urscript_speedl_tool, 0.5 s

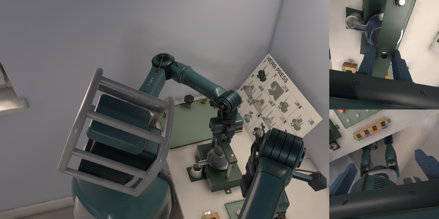R 188 640 315, 0 100 0, 6 0 -100, 110. L 214 961 746, 3 100 -2, 97 -2 24, 30. Base. Camera 1151, -1 73 69, 100 1 0

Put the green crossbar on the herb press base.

speedl(in_tool([0.000, 0.000, 0.000, 0.00, 0.00, 0.00]), a=5) # right
rq_move(0) # right
speedl(in_tool([0.000, 0.000, 0.002, 0.00, 0.00, 0.00]), a=5) # left
rq_move(153) # left
set_base([0.000, 0.000, 0.000])
